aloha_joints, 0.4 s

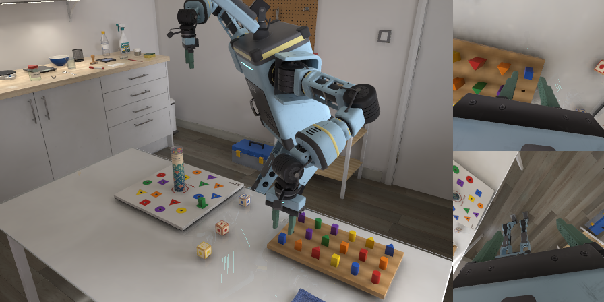R joints 1 136 44 122 -47 79 -127, 361 -237 425, 0 0 -100, 0 -100 0, 110. L joints 111 110 -117 100 86 -62 29, 224 645 79, 1 -1 -100, 63 -78 2, 42. Torso joints 448. Base. Camera 615 1527 778, -21 -88 -42, -97 24 -1
[1.936, 1.925, -2.046, 1.737, 1.506, -1.081, 0.507, 0.38, 0.014, 2.368, 0.761, 2.128, -0.823, 1.376, -2.210, 1.00, 0.448, 0.000, 0.000, 0.000]

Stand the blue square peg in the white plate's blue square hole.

[1.926, 1.905, -2.086, 1.726, 1.506, -1.030, 0.506, 0.38, 0.014, 2.369, 0.761, 2.128, -0.823, 1.376, -2.210, 1.00, 0.448, 0.000, 0.000, 0.000]
